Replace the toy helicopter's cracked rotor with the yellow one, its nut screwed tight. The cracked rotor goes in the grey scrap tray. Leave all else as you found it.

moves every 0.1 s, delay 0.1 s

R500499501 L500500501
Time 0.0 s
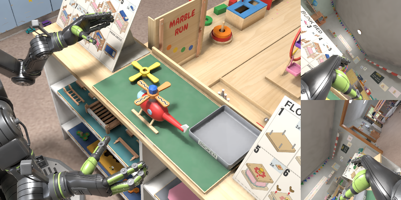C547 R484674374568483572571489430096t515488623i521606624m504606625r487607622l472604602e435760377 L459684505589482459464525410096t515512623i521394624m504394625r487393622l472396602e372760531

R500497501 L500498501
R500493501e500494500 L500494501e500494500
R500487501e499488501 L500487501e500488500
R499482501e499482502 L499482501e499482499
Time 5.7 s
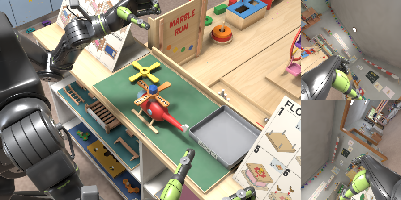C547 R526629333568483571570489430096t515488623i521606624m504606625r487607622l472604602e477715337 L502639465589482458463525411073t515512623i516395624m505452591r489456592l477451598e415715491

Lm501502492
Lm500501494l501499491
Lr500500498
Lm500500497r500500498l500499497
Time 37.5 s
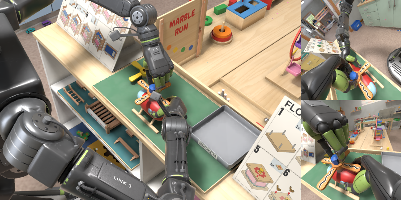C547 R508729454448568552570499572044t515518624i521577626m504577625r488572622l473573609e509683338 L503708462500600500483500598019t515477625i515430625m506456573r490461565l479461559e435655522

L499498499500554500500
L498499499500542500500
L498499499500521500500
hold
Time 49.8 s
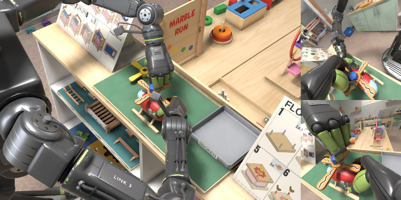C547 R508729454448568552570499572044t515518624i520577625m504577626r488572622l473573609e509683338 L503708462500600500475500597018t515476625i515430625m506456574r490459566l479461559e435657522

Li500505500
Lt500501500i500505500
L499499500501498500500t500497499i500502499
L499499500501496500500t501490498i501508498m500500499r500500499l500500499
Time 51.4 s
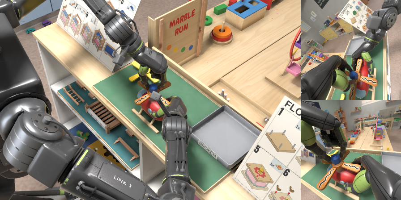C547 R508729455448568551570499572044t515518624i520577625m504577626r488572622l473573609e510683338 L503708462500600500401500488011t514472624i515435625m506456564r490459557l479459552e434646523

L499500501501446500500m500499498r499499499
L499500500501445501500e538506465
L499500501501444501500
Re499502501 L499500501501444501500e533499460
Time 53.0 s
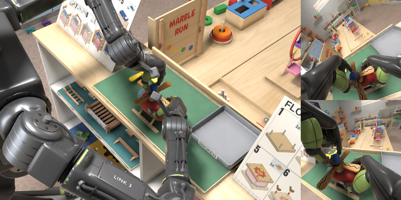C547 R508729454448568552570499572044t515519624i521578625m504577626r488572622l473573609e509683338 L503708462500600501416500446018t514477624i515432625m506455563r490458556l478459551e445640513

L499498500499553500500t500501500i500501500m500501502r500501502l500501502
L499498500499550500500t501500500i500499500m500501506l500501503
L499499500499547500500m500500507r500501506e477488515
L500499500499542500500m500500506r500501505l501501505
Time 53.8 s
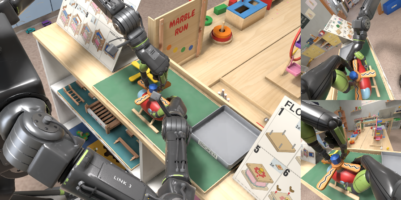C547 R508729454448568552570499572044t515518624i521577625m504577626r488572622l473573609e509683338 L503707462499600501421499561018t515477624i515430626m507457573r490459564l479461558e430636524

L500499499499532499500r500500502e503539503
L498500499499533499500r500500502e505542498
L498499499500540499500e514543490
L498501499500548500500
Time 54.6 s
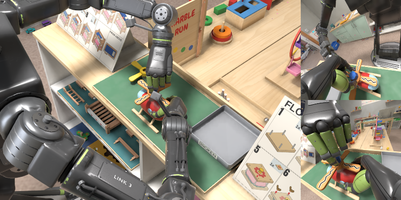C547 R508729454448568552570499572044t515518624i521577625m504577626r488572622l473573609e509683338 L503707461500600499528501596018t515477624i515430626m507457574r490460566l478461560e445658513

hold
hold
L499500501t500496500i500505500
Lt500495500i500506500
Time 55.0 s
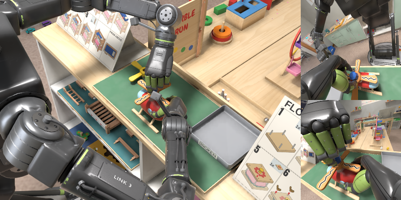C547 R508729454448568552570499572044t515518624i521578625m504577626r488572622l473573609e509683338 L503707462500600500530500595016t515475624i515432626m507457574r490460566l478461560e446658512

Lt500495500i500507500
Lt500501500i500507500
L499499500500499500500t501494499i501508498r500500499
L499499500500496500500t501486496i502514495m500500497r500500497l501500497
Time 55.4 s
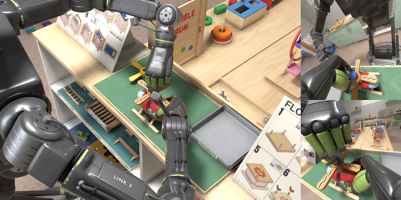C547 R508729454448568552570499572044t515519624i521578625m504577626r488572622l473573609e509683338 L503707461500600500529500596013t515475625i515436626m507457574r490460566l478461560e446658512

L500499501500490500500t502479494i503518493
L500499501500483500500m500500497r500500497e488497512
L500499502500467499500i503519493m500500497r500500497l501500497
L500499502500452499500m500500497
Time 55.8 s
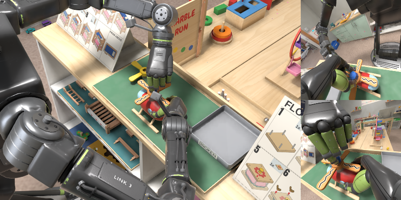C547 R508729454448568552570499572044t515519624i521578625m504577626r488572622l473573609e509683338 L503707462500600501492499600012t515473624i515436625m507456570r490460562l479461556e440657518

L500499502500449499500m500500497r500500497e469483526
Re499503501 L500499501500454500500i503519494m500500497r500499497l500500498e479461517
L500499501500459500500e489449507
L500498502500465499500m500500497r500499497l500499498
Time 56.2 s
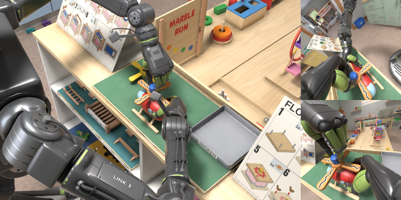C547 R508729454448568551570499572044t515519624i521578625m504577626r488572622l473573609e509683338 L503708462499600501438499578012t515473624i516436625m507456567r490459559l479461554e431643525

L499498501500469499500e497466497
L499499501500471500500m500500497r500499498e502471493
L499500501500471501500m500499498l500499499
L499500501500468501500
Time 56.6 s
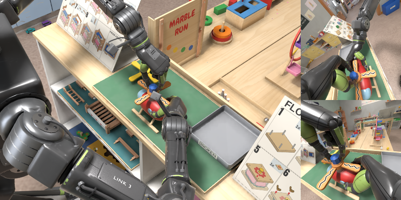C547 R508729454448568552570499572044t515518624i521578625m504577626r488572622l473573609e509683338 L503708462499600500408499539012t515473624i516436626m507456563r490458557l479459552e431632523

L499499501500466500500m500499499r499499499l500499499
L499499501500464499500
L499500501500456500500e521505485
L499500501500447500500
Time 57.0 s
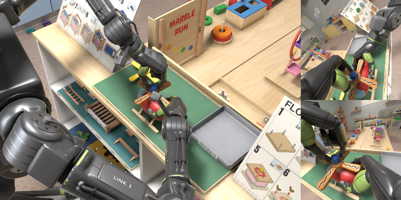C547 R508729454448568552570499572044t515518624i521578625m504577626r488572622l473573609e509683338 L503707462500600500401500490012t515473624i516436626m507455563r490457556l478459551e437634519

L499500501501443500500e536502467
L498500501501442500500
L498500501501441501500
L498500500501444501500e528512465
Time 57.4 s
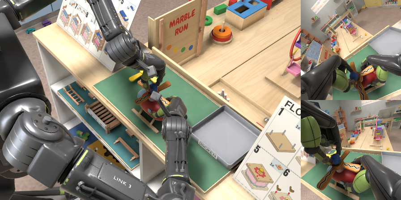C547 R508729454448568552570499572044t515519624i521578625m504577626r488572622l473573609e509683338 L503707463501600500442500419013t514474624i516437626m507455563r490457556l478459551e451637505

L498500500501463501500
hold
L498500501500497500500
hold
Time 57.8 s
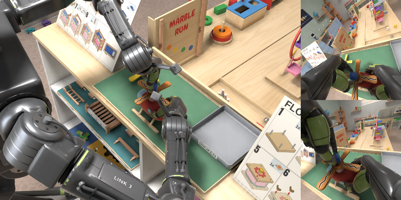C547 R508729454448568552570499572044t515518624i521578625m504577626r488572622l473573609e509683338 L502707462500600501471501404012t514473624i516437626m507455563r490457556l478459551e455639499

hold
Lt503484496i502514495
L499500500500503500500t501494499i500506499
L499500500499522500500t500501500i500499500
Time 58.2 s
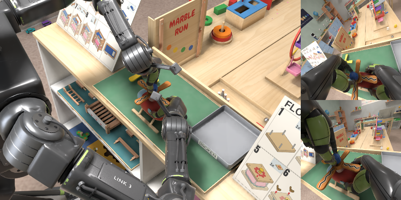C547 R508729454448568552570499572044t515518624i521578625m504577626r488572622l473573609e509683338 L502707462500600501470501405013t514474624i516436626m507455563r490457556l478459551e455639499

L500500501499542500500t500503500i500497500e481489525
L499499501500551500500t500505500i501496500
L499498500500553500500
L500498500499554500500t500502500i500496500m500500501r500500501l500500501e466495535
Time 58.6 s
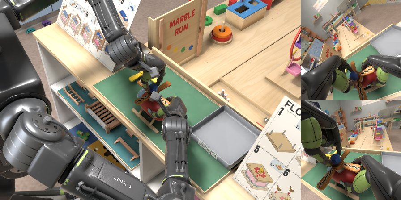C547 R508729454448568552570499572044t515519624i521578625m504577626r488572622l473573609e509683338 L503707462499600501416500445019t514478624i516432626m507455563r490457556l478459551e445635512

L500499500499553500500t500499500m500501505r500500503l500500503
L500498500499550499500m500501506r500501503l500501503e470495524
L499498499499547499500i499500500m499500506r500502507l501502505e478488514
L500497499499541499500m499500506l501501503
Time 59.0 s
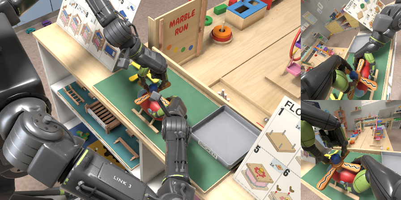C547 R507729454448568551570499572044t515519624i521578625m504577626r488572622l473573609e509683338 L502708462499600501401499516019t514477624i515430626m507456568r490459560l478460555e434632521

L501497500499533499500t501499500m500500505r500500504l500500503
L500498501499528500500m500501504r500500502l500500502
L500498500499527500500m500500502r500500502
L501499500499529499500e498528508
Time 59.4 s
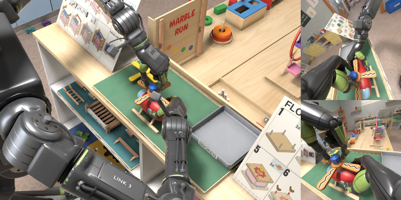C547 R508729454448568552570499572044t515518624i521578625m504577626r488572622l473573609e509683338 L503707462499600501418499558018t515477624i515430626m506457573r490459565l478460558e431630522

L500499499499531499500l501500501e497547511
L498499499499532500500e502552505
L498499500500537500500l501500501e507550497
L499500499500545500500
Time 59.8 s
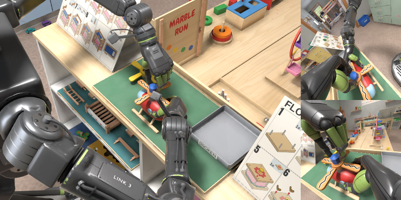C547 R507729455448568551570499572044t515518624i521578625m504577626r488572622l473573609e509683338 L503707462500600500455499589018t515477624i515430626m506457574r490459566l479460559e432650524

L499500499500551500500
L499499499500553499500
L498499499500544499500
L499498499500524500500
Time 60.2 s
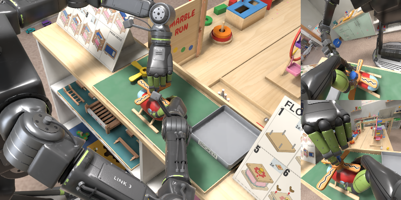C547 R508729454448568552570499572044t515518624i521577625m504577626r488572622l473573609e509683338 L503707462500600500524500597018t515477624i515430626m506457574r490459566l479461559e444657514

L499499500
hold
hold
Lt500495500i500507500
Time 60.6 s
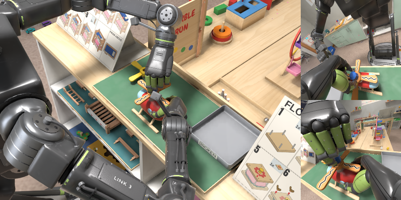C547 R507729454448568552570499572044t515518624i521578625m504577626r488572622l473573609e509683338 L503707462500600500531500595018t515477624i515430626m506457574r490459566l479461559e446657512

hold
Li501507500
Lt500499500i500504499
L499499501500498500500t500492498i501510497m500500499r500500499l500500499
L499499501500496500500t501485496i502516495m500500497r500500497l500500497
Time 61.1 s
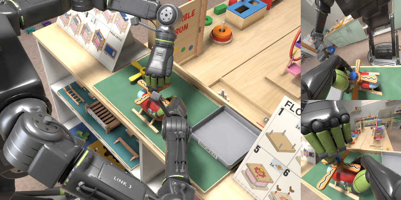C547 R508729454448568552570499572044t515519624i521578625m504577626r488572622l473573609e509683338 L503707462500600500530500596013t515474625i515435626m506456574r490459566l479461559e446657512

L499499501500490500500t501480494i503520493
L499499501500483500500m500500497r500500497e488497512
L500499501501466499500t502481494i503520493m500500497r500500497l501499498
L500499501501452499500m500500497l501499498
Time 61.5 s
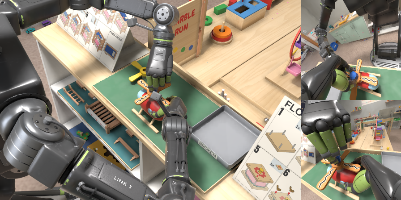C547 R508729454448568552570499572044t515519624i521578625m504577626r488572622l473573609e509683338 L503707462499600501510500599012t514473624i515436626m506456570r490460563l479460556e440656518

L500499502500450499500m500500497r500500497l501499498e470483525
Re499502501 L500499501499454499500m500500497r500499497l500500498e479462516
L500499501499459500500e488449507
L499499502500465500500i503519494m500500497r500499497l500500498
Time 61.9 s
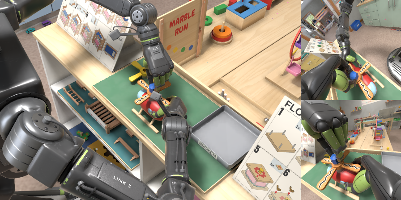C547 R507729454448568551570499572044t515519624i521578625m504577626r488572622l473573609e509683338 L503707462500600500438500578012t515473624i515436625m506456566r490459559l479460553e431642525

L499499501500469500500e499465495
L499499501500471500500e502469492
L499499501500471500500m500499498r500499499l500499499
L499500501500468501500
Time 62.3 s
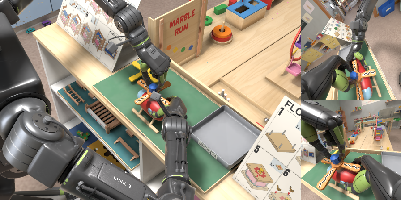C547 R507729454448568552570499572044t515519624i521578625m504577626r488572622l473573609e509683338 L503707462500600500413500549012t515473624i515436626m507456564r490459557l478459552e431630522

L499500501500466500500
L499500501500464500500
L499500501501456500500e522505484
L499500501501447501500
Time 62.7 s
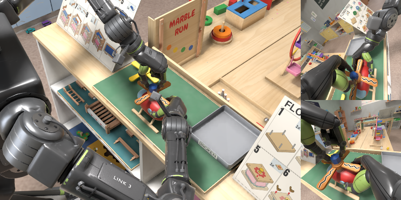C547 R507729455448568552570499572044t515518624i521578625m504577626r488572622l473573609e509683338 L503707462500600500400500490012t515473624i515436626m507455563r490458556l478458551e437632519

L499500500501442500500e537503466
L499500500500441500500
L498500500500442500500e533509462
L498500500501445501500
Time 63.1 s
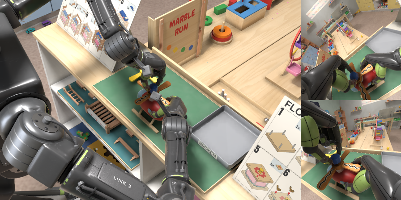C547 R507729454448568552570499572044t515519624i521578625m504577626r488572622l473573609e509683338 L503707463501600499434500425013t514474624i515437626m507455563r490458556l478458551e451635505

L498500500501463501500
L498500500500485501500t504480495r500499499
hold
hold
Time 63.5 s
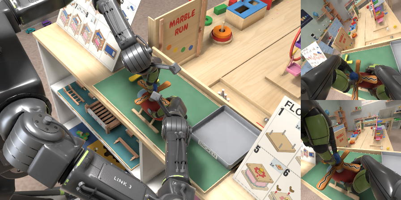C547 R507729455448568552570499572044t515518624i521578625m504577626r488572622l473573609e509683338 L502707463500600500471501404013t514474624i515437626m507455563r490457556l478458551e455638499

Lt503484496i502514495
L499500500500503500500t501494499i501506499
L500500500500522500500t500501500i500499500e492493511
L500500500500542500500t500503500i500497500
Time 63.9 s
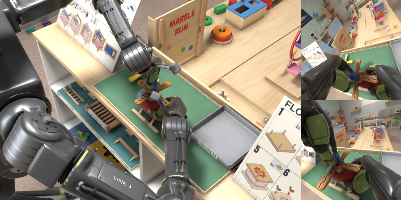C547 R507729454448568552570499572044t515519624i521578625m504577626r488572622l473573609e509683338 L502707462500600501466501406013t515474624i515436626m507455563r490457556l478458551e454636501

L499500500499551500500t499505500i500496500e474489532
L499499501499553500500
L499498500499554500500t500501500i500496500m500500502r500501502l500501501e466495535
L500498500499553500500t500499500m500501506l501502503
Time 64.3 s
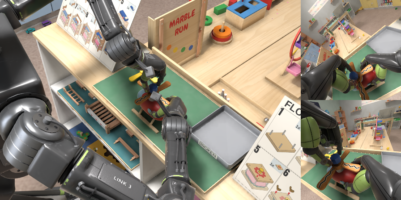C547 R507729454448568552570499572044t515519624i521578625m504577626r488572622l473573609e509683338 L503707462499600500411500454020t514479624i515432626m507455563r490457556l478458551e442633515

L500499500499550499500m500502507r500502506l501502505e471496524
L499499500499547499500t500498500m500501507r500501504e478488514
L499498500499541499500m500500502
L500497500499533499500m500500502r500502503l500500502
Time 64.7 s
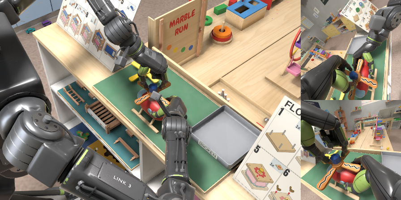C547 R507729455448568552570499572044t515518624i521578625m504577626r488572622l473573609e509683338 L503708462499600501403499524019t515477624i515429626m507457571r490459561l479461556e433629521

L501498500499528499500m500500502r500502503
L501498500499526499500r500501503l500500502
L500499500500527500500m500500502l500500502e497526509
L500499500500530500500m500500502r500499501e498545511
